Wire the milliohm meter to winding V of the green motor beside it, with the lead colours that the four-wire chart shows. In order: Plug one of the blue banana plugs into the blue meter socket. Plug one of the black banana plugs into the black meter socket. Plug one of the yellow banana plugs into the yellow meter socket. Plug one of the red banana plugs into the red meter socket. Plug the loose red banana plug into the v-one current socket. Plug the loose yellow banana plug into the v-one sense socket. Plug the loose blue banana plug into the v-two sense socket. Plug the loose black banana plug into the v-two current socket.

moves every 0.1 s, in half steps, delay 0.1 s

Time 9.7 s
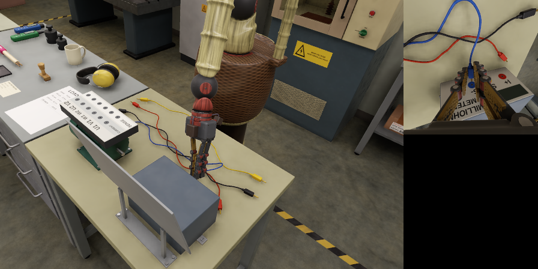C540 R508669408497591458571472435013e526518491

R493498495
R493496495
R493496495
R493498496
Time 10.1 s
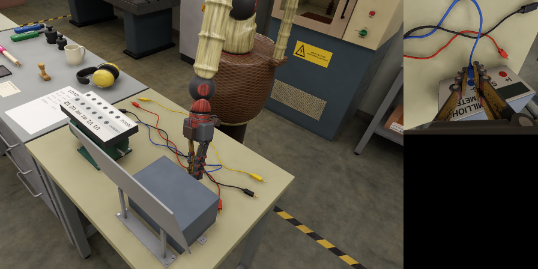C540 R506670406497591458571472435013e525518489

R493496495
R493496496498502500500
R491496494
R491496494
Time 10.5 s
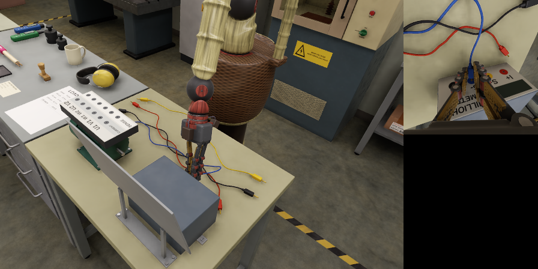C540 R505670404497591458570472435013e524518488

R491494492
R490494490498500502500
R486494487497500504500
R486494487
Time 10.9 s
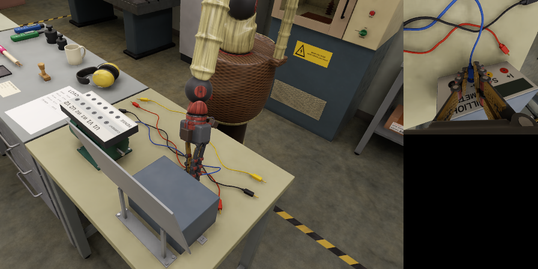C540 R504670403497591458570472435013e523519487

R486494487495502503500
R485492485
R483492482
R480492480495502503500
